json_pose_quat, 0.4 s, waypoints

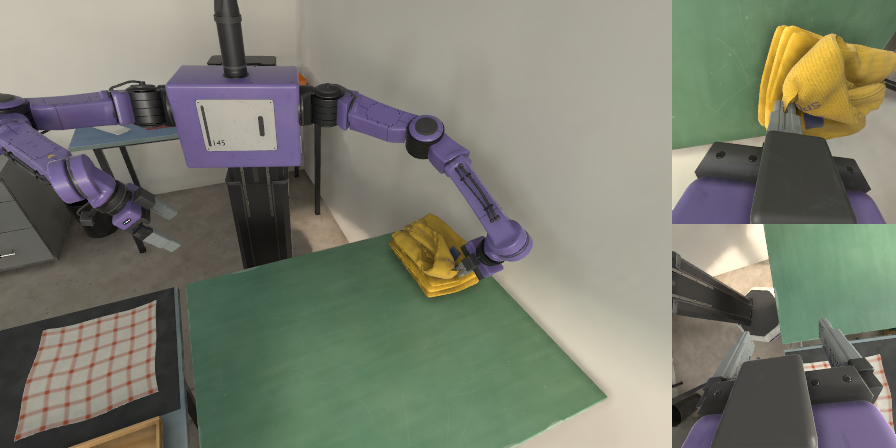R 411 -137 255, -24 52 -82, 96 27 -11, 94. L 432 598 87, -41 -11 -91, -85 -32 42, 4. Base. Camera 1045 164 789, -76 10 -64, 10 99 4
{"right": {"position": [0.411, -0.137, 0.255], "rotation": [0.268, -0.586, -0.752, -0.138], "gripper": 0.094}, "left": {"position": [0.432, 0.598, 0.087], "rotation": [0.166, 0.801, -0.559, -0.138], "gripper": 0.004}, "base": [0.000, 0.000, 0.000]}

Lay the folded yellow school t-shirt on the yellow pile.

{"left": {"position": [0.435, 0.599, 0.088], "rotation": [0.166, 0.801, -0.560, -0.133], "gripper": 0.018}}
